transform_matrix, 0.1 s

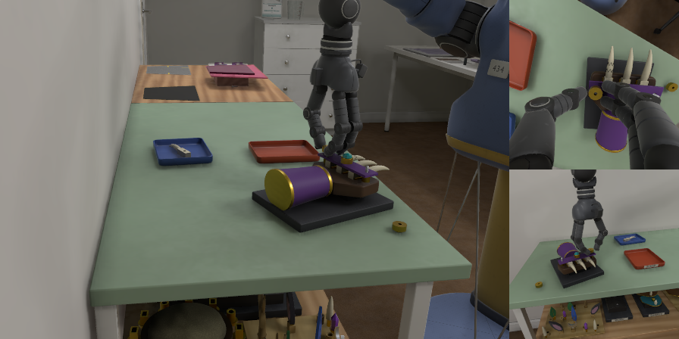R 718 -26 923, 0 -1 -100, -2 100 -1, 24, tips 0 -24 177, 15 22 179, -15 23 178. Camera 1366 749 1225, -49 -80 -34, -86 51 3
matrix: -1.000 -0.019 -0.004 0.718 -0.019 1.000 -0.007 -0.026 0.004 -0.007 -1.000 0.923; gripper: 0.024; thumb: 0.000 -0.024 0.177; index: 0.015 0.022 0.179; middle: -0.015 0.023 0.178

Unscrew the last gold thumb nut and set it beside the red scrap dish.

matrix: -0.918 0.397 -0.005 0.717 0.397 0.918 -0.006 -0.026 0.003 -0.008 -1.000 0.923; middle: -0.015 0.022 0.178
